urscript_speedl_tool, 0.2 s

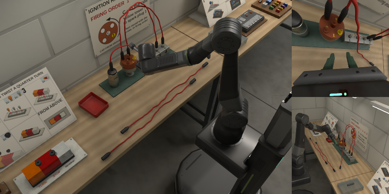R -30 984 1043, -6 84 54, 59 -41 70, 38. Base. Camera 1118, -2 77 64, 100 3 0

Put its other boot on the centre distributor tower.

speedl(in_tool([-0.113, 0.174, 0.093, 0.22, -0.35, -0.59]), a=5)
rq_move(166)
set_base([0.000, 0.000, 0.00])
